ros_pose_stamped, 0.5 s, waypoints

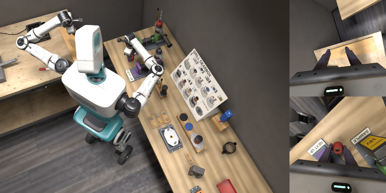R 490 63 78, 6 3 -100, 99 14 6, 45. L 371 461 249, 36 25 -90, -63 -64 -43, 62. Base. Camera -346 -517 1506, 39 20 -90, 53 -85 4
right_pose: {position: {x: 0.4905, y: 0.0627, z: 0.0783}, orientation: {x: 0.654, y: 0.756, z: 0.030, w: 0.012}}
right_gripper: {position: 0.0448}
left_pose: {position: {x: 0.3715, y: 0.4610, z: 0.2491}, orientation: {x: -0.898, y: 0.377, z: -0.124, w: 0.189}}
left_gripper: {position: 0.0623}
base: {forward: 0.0000, left: 0.0000, turn_left: 0.000}

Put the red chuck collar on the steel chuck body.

right_pose: {position: {x: 0.5407, y: -0.0354, z: 0.2275}, orientation: {x: 0.449, y: 0.886, z: 0.089, w: 0.071}}
right_gripper: {position: 0.0297}
left_pose: {position: {x: 0.3715, y: 0.4607, z: 0.2494}, orientation: {x: -0.898, y: 0.377, z: -0.124, w: 0.189}}
